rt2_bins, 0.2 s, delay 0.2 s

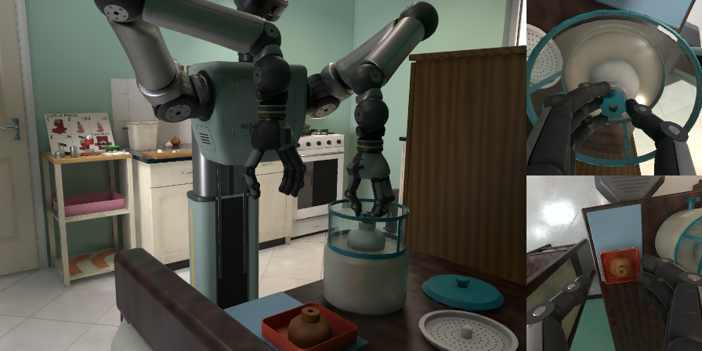R 405 -148 1053, 0 0 -100, 0 100 0, 60, tips 0 -40 145, 23 40 146, 0 38 147, -23 40 146. L 425 109 972, 0 0 -100, -97 -25 0, 27, tips 0 21 145, 23 -14 145, 0 -23 147, -23 -14 145. Base. Camera 1180 -646 1252, -84 51 -18, 52 85 0

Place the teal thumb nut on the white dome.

0 128 128 128 128 128 128 134 128 128 128 128 128 128 128 128 128 128 128 128 128 128 128 128 128 129 198 128 132 129 128 128 128 128 123 129 128 127 128 128 128 128
